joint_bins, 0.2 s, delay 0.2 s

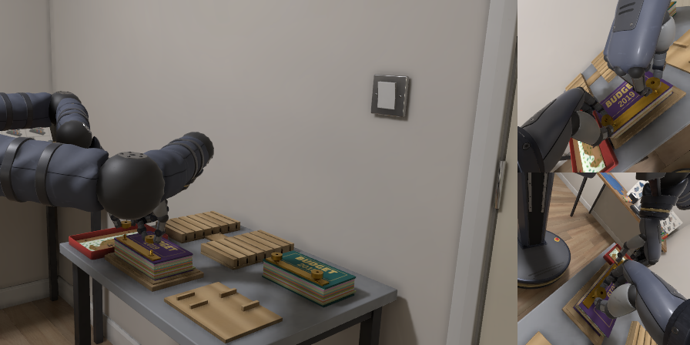R joints 84 42 -86 95 119 -75 -68, 470 -111 102, 0 0 -100, -44 90 0, 9, tips 15 30 124, 15 64 125, 7 45 63, -10 43 56, -22 42 51. L joints 91 21 -96 122 51 -94 104, 451 6 103, 0 0 -100, -100 -4 0, 10, tips 15 -30 124, 16 -64 126, 7 -45 64, -10 -43 57, -22 -42 51. Torso joints 604. Base. Camera 104 -1150 482, 50 84 -21, 86 -51 4

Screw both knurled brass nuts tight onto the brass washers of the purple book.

127 128 128 128 127 129 127 0 128 127 128 128 129 129 128 127 130 128 126 131 129 128 130 127 128 127 129 126 128 129 0 128 128 128 128 128 128 128 128 129 128 129 129 128 128 129 128 128 128 128
